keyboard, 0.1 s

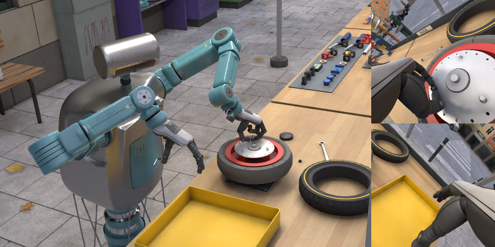R -68 754 1282, 0 100 0, 89 0 -45, 96, tips 15 -12 123, 21 106 124, 4 106 125. L 173 903 1663, 0 100 0, -96 0 -29, 7, tips 18 -31 106, 18 -61 108, 7 -45 62. Base. Camera 1020, -3 44 90, 100 8 0

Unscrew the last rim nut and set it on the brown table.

L> e12 z3 index 0 -1 0 middle 0 1 2
